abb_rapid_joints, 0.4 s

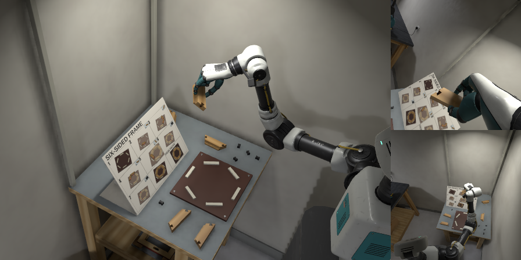R joints 61 33 100 49 -99 -8, 577 -350 491, 38 5 -92, 85 37 37, 16, tips 15 26 124, 15 68 125, 6 45 63, -10 42 56, -22 42 51. Torso joints 462. Base. Camera 420 749 1390, 11 -71 -70, -97 -22 7
MoveAbsJ [60.6,32.9,100.0,48.6,-99.4,-7.7], vmax, fine, tool0;
g_MoveTo 15.8;
Set_thumb [14.8,25.7,124.5];
Set_index [14.8,68.2,125.4];
Set_middle [6.4,44.9,62.9];
Set_ring [-10.0,42.5,56.0];
Set_little [-21.7,41.5,51.2];
Set_torso [461.7];
Set_base [0.0,0.0,0.0];

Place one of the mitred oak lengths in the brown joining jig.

MoveAbsJ [43.3,42.8,105.9,59.8,-88.9,-12.0], vmax, fine, tool0;
g_MoveTo 0.9;
Set_thumb [16.1,42.3,120.4];
Set_index [17.1,52.2,121.3];
Set_middle [6.4,44.5,62.9];
Set_ring [-10.1,42.7,55.7];
Set_little [-21.0,41.0,51.8];
Set_base [0.1,0.1,0.0];
